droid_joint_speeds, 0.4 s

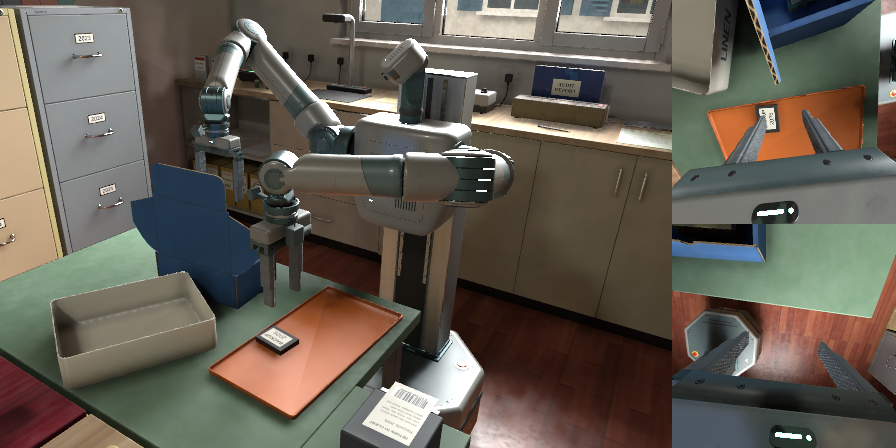R joints 9 130 -10 134 121 -64 30, 347 -441 870, 0 0 -100, 0 -100 0, 128. L joints 106 14 -99 83 -73 87 -26, 637 9 834, -1 0 -100, -100 6 1, 67. Torso joints 473. Base. Camera 1377 597 1401, -78 -49 -40, -54 84 3

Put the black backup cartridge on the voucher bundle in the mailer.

[0.00, 0.00, 0.00, 0.00, 0.00, 0.00, 0.00, 0.00, -0.10, -0.01, -0.02, -0.21, -0.07, -0.01, -0.30, 0.48, 0.000, 0.000, 0.000, 0.000]
